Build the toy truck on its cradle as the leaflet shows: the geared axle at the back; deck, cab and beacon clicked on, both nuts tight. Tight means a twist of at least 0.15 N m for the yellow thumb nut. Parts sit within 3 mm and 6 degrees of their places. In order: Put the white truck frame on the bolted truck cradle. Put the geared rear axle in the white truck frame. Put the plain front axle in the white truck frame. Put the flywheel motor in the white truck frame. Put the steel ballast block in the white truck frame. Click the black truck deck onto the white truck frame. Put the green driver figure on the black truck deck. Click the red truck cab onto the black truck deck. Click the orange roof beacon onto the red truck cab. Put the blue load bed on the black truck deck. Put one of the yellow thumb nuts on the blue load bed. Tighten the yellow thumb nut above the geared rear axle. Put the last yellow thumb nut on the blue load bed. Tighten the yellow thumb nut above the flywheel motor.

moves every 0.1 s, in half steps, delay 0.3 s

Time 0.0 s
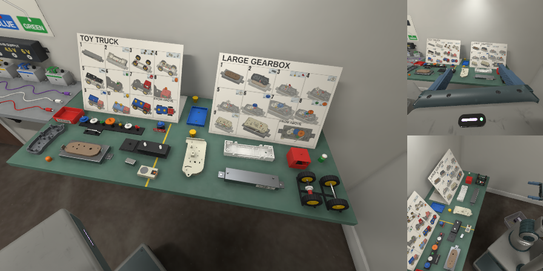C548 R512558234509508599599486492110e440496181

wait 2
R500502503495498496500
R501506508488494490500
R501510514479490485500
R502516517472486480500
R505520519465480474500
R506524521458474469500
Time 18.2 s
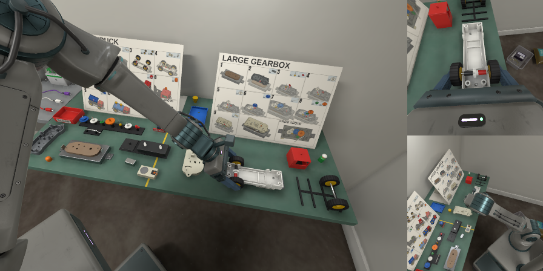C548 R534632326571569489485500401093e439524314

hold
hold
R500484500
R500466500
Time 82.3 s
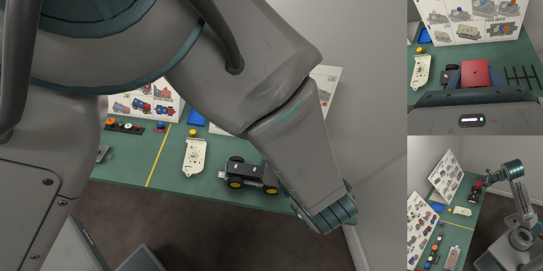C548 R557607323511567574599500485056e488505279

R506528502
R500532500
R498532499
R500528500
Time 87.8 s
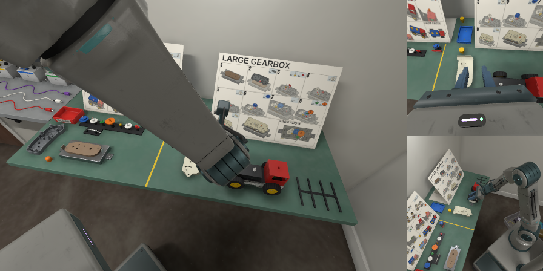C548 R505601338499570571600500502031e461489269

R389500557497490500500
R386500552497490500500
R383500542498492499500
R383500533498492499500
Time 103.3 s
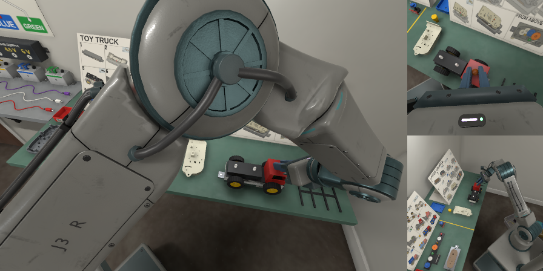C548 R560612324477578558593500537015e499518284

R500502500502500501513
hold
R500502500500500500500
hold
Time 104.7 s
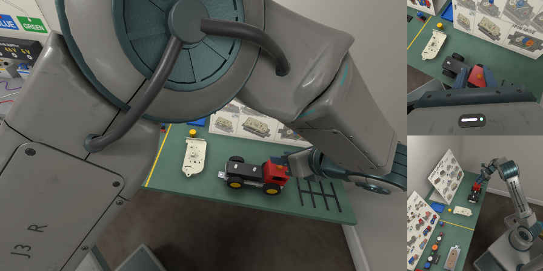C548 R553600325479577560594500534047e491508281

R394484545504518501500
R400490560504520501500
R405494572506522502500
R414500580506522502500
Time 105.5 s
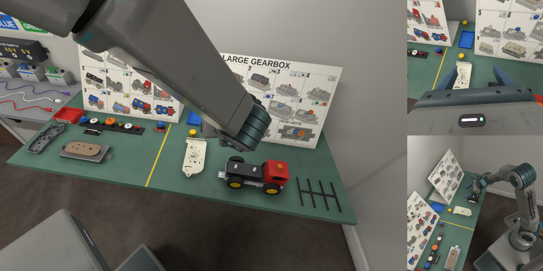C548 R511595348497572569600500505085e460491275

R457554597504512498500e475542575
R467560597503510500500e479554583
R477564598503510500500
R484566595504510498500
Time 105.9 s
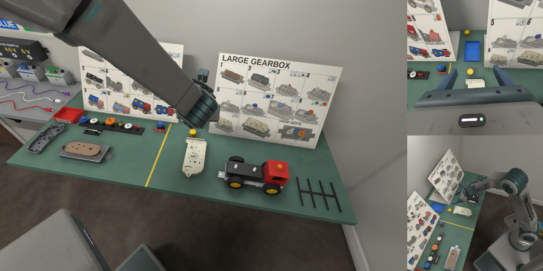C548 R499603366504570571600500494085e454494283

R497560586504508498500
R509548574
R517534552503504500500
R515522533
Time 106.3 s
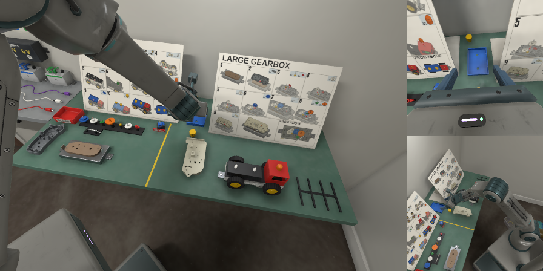C548 R494617386509569572599500487085e450507300

R509508515
R505502504
hold
hold
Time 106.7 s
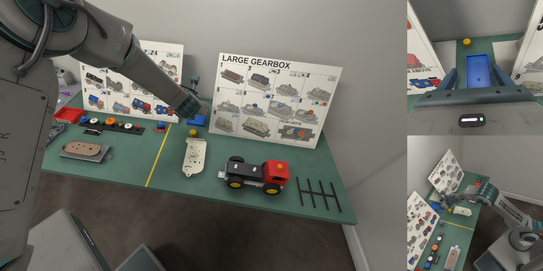C548 R496623397511568572599500484085e451518309

R503512505
R507528511
R507540516
R506542515
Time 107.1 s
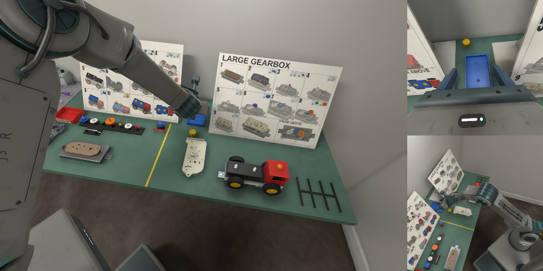C548 R497624397511568572599500484085e451519310

R504534514
R503528513
R502520510
R501514506
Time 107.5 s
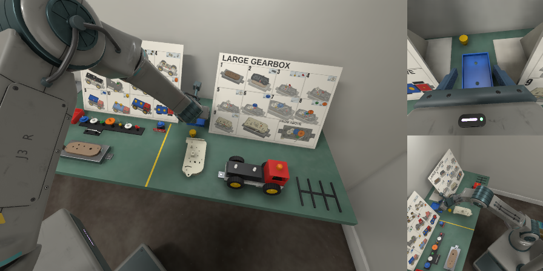C548 R498632400511568572599500484085e452525314

R500506503
hold
hold
R500500500500500500460
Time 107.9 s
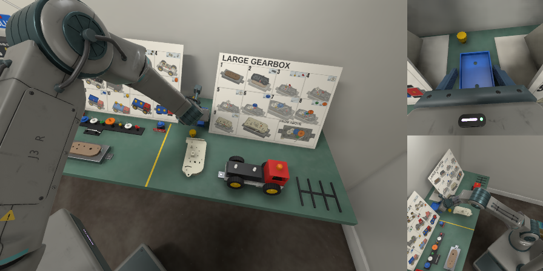C548 R498636402511568572599500484085e452529317

R500500500500500500460
R500500500500500500460
R500500500500500500490
R500500500500500500490
R500500500500500500490
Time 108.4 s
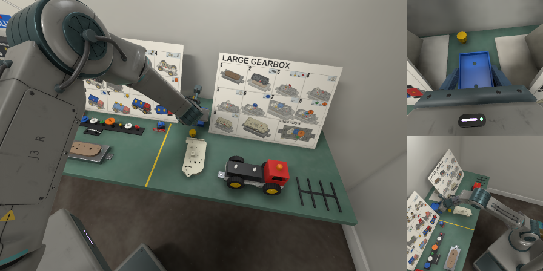C548 R498636402511568572599500484075e452529317

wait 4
R500482497
R499464492
R496442471500502500500
R491432444500504500500
R486428416500506500500
R487432399500510500500
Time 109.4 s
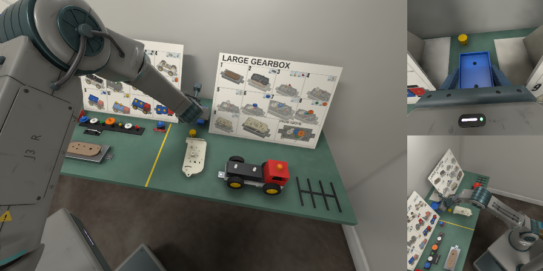C548 R498632401511568572599500484075e452526315

R497440399500520500500
R513452408500530500500
R538472428499544502500
R560490448499558502500
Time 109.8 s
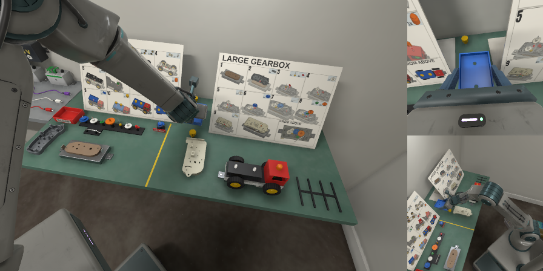C548 R496616382516568572598500478075e444506300

R567500462500564500500
R562500465500566497500
R559498465500566497500
R557498464500566500500
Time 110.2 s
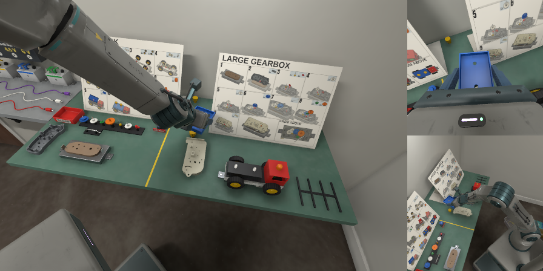C548 R503611369535568564587501451075e438503296

R557500464500566500500
R556504463500564497500
R550506464500564497500
R547506464500562500500
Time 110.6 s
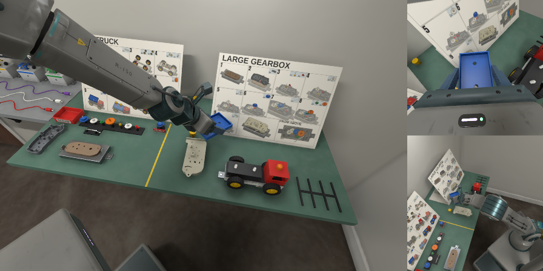C548 R517611360563569536549501413075e424514305

R541508469500552500500
R534508474500542500500e506552533
R521506484498530499500e504540524
R513504490498518499500e507524513
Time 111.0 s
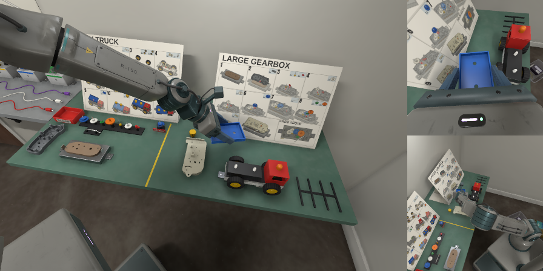C548 R528612353573569504505501400075e421526313

R508502494500508500500e503510505
hold
hold
hold
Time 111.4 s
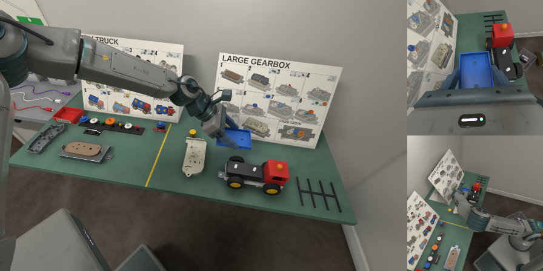C548 R532614349572568490486500401075e422532317

R504500485
R508500471
R514500455
R517500444
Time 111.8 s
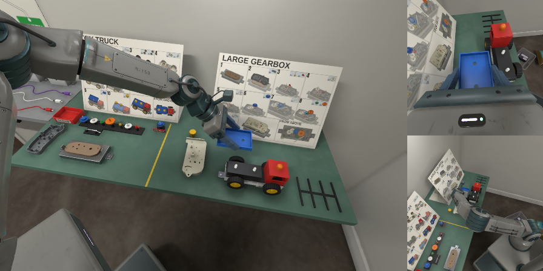C548 R532614349572568490486500401075e422532317

R518500440
R518500440
R518500443500502500500
R516502446
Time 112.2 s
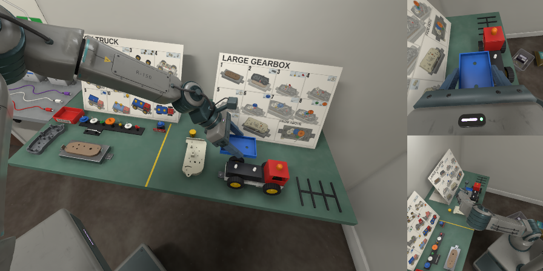C548 R536614339572568490486501401075e424528315

R509508464
R504512483
R502510494
hold
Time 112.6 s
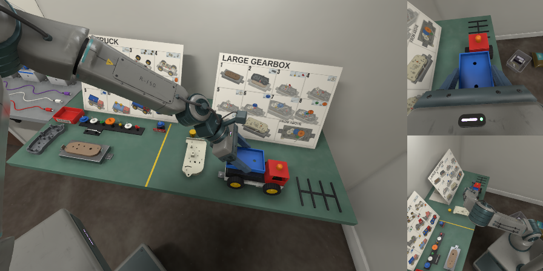C548 R539614328572568490485501401075e426525313

hold
hold
R500504500
R500510500
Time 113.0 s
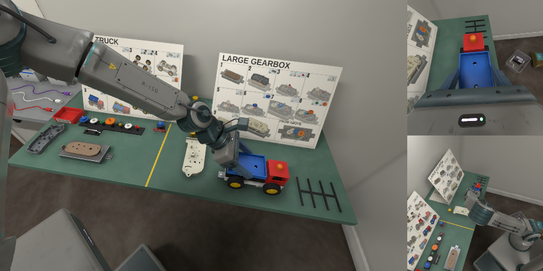C548 R540616326572568489485500401075e427525314

R500512500
R500512500
R500512500
R500512500
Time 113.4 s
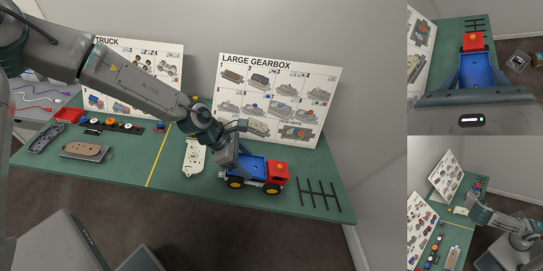C548 R540618326572568489485500401075e428526314

R500512500
R500510500
hold
hold
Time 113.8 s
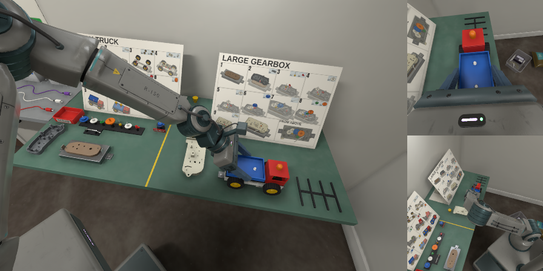C548 R540620326572568489485500401075e428528316

R500502500502500501515
hold
hold
hold
hold
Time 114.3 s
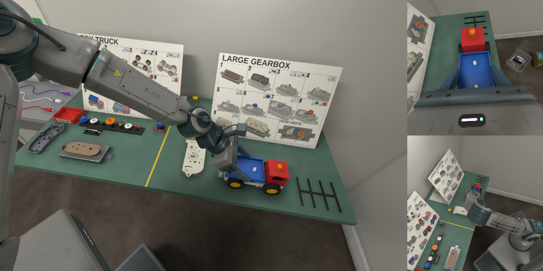C548 R540621326572569490485501401090e429528316

hold
R499484502500498500500
R497466503498496499500
R490454518501488493500
R484450539501476486483
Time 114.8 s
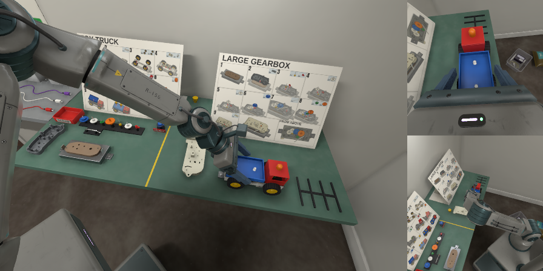C548 R540621326572569490485501401090e429528316

R474458561501464480500
R465470578502454476478
R458480587503448477500
R454484591502444481484e457514493
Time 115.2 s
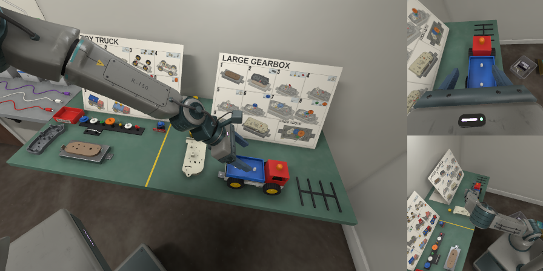C548 R536610334578562503502502400073e419525312

R450490593502440488500e485492490
R446494595501438493500e509478489
R439498594501438496500e522470489
R437500593501440498500e535470492
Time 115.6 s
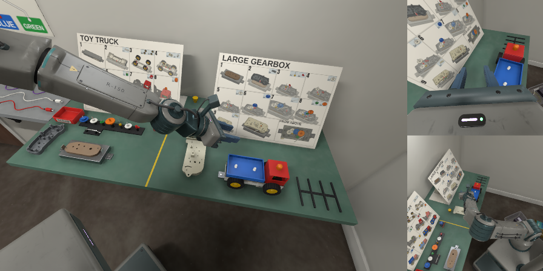C548 R526606353578551537543501410041e410528310

R437504593502440501500e545472498
R436508595497438503500e554480503
R435518599492438504500e561488508
R434532603488440506500
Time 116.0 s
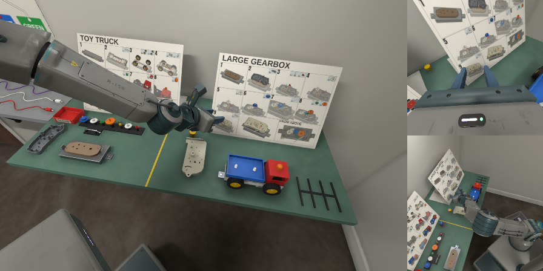C548 R512607373555549568578500437041e416522309

R446544608482446506500
R461552605479452506500
R481548596481462505500
R500538582485474503500
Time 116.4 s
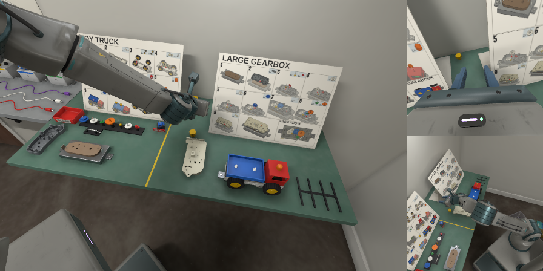C548 R498613395521557579597499476041e429523312

R506526562490484502500
R507516539496492502500
R506506518
R503500505500500500500
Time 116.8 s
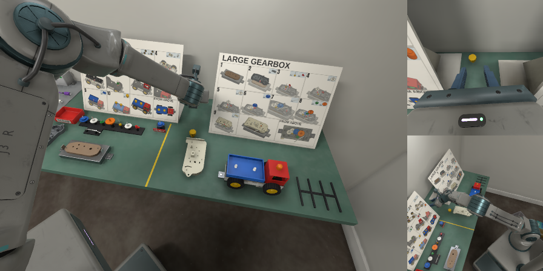C548 R496622413503566575600500497041e443532319

hold
hold
R505508509500504500500
R509518518502506501500
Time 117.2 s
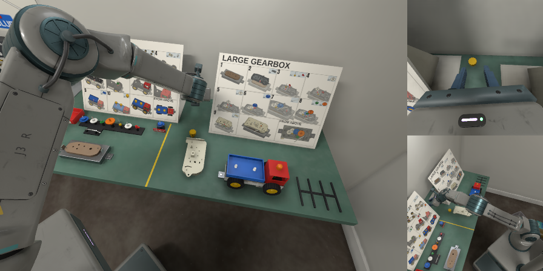C548 R496623415501567574600500498041e444534320

R512524523502512501500e497532516
R514524524500514500500
R503522525500502500500
R493522525500486500500
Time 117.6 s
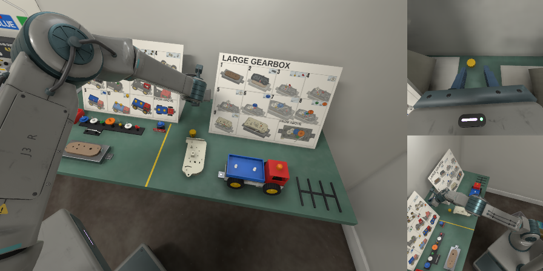C548 R498626419505566575600501493041e445538322

R490518522500480500500
R488516521500478500500
R488514521501480498500
R490514515500484500500
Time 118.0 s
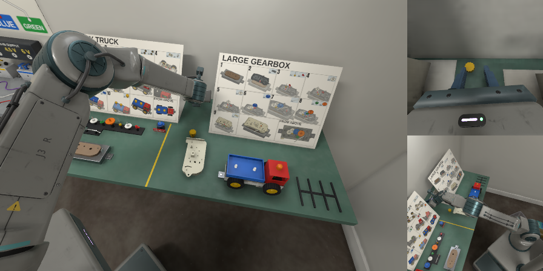C548 R497631424500567574600501499041e447545324

R491508511500488500500
R495504506
R499502502502498501500
R499500502502498501500
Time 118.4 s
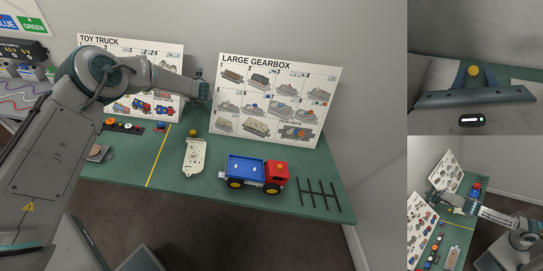C548 R495633427492567574599500511041e451550325

hold
hold
R498500499500500500460
hold
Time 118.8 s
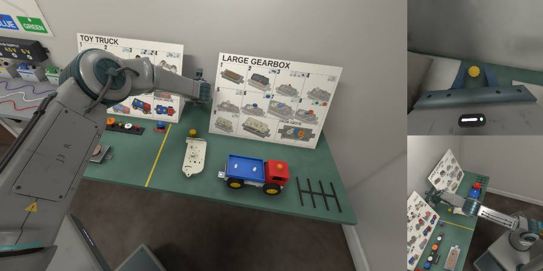C548 R495633428490566574599500513041e452550325

hold
hold
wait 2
R505496497500506500500
R512494492500514500500
